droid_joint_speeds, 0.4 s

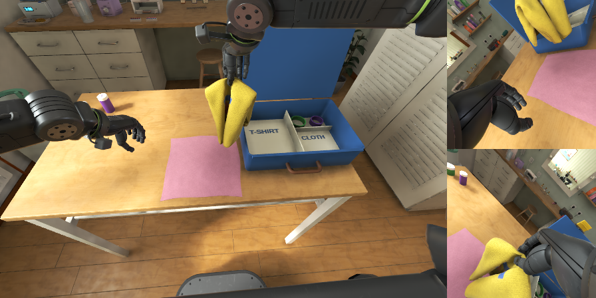R joints 124 28 -109 100 89 -69 68, 538 -55 284, -9 -1 -100, 99 8 -9, 0, tips 15 39 102, 18 51 106, 3 46 105, -10 41 102, -23 43 92. L joints 111 68 -118 124 72 -46 34, 478 212 143, 0 0 -100, -87 49 0, 23, tips 12 -22 104, 17 -57 105, 3 -57 105, -10 -57 102, -24 -59 92. Torso joints 677. Base. Camera 129 -5 541, 62 -5 -79, -8 -100 0

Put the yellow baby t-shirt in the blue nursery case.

[0.25, 0.29, -0.15, 0.42, 0.01, 0.09, 0.09, 1.00, 0.000, 0.000, 0.000, 0.000, 0.000, 0.000, 0.000, 0.000, 0.000, 0.000, 0.000, 0.000, 0.000, 0.000, 0.000, 0.00, 0.00, 0.00, 0.00, 0.00, 0.00, 0.00, 0.72, 0.000, 0.000, 0.000, 0.000, 0.000, 0.000, 0.000, 0.000, 0.000, 0.000, 0.000, 0.000, 0.000, 0.000, 0.000, 0.001, 0.000, 0.000, 0.000]
